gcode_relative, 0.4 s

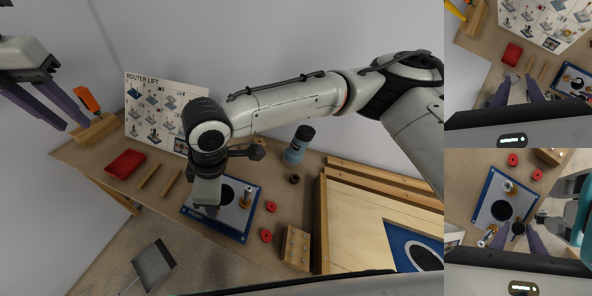R 316 -2 124, 0 0 -100, -99 16 0, 46. L 462 311 300, 20 2 -98, 9 -100 0, 40. Base. Head -6 47. Camera 149 -8 512, 68 -7 -73, -10 -99 0

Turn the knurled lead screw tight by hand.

T1 G91 G1 X-0.3 Y0.1 Z-0.1 A0.0 B0.1 C-0.9 S0.5
